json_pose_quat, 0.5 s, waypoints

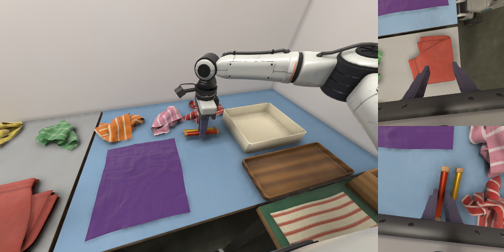R 518 -175 35, 0 0 -100, 99 -14 0, 17. L 331 389 168, 0 0 -100, -100 1 0, 60. Base. Head -15 42. Camera 151 -22 425, 72 -19 -67, -26 -97 0
{"right": {"position": [0.518, -0.175, 0.035], "rotation": [0.000, -0.755, -0.656, -0.001], "gripper": 0.017}, "left": {"position": [0.331, 0.389, 0.168], "rotation": [0.000, 0.702, -0.712, 0.001], "gripper": 0.060}, "base": [0.000, 0.000, 0.000], "head": [-0.263, 0.732]}

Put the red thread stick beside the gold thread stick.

{"right": {"position": [0.521, -0.176, 0.022], "rotation": [0.001, -0.755, -0.655, -0.001], "gripper": 0.013}, "head": [-0.264, 0.732]}
